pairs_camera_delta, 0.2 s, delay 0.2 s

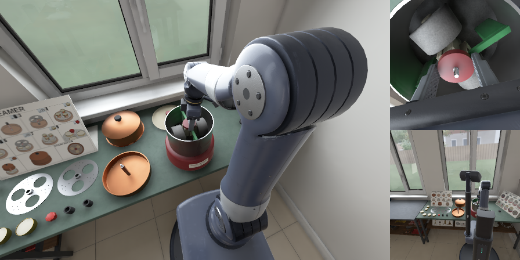R -18 -33 646, -11 61 79, 5 79 -61, 53. Base. Camera 719, 0 -61 -79

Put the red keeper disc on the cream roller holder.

position x=+0 y=+0 z=+1 rotation rx=-0.1 ry=+0.1 rz=+0.1 grip=+15 | base forward=+0 left=+0 turn_left=+0.0
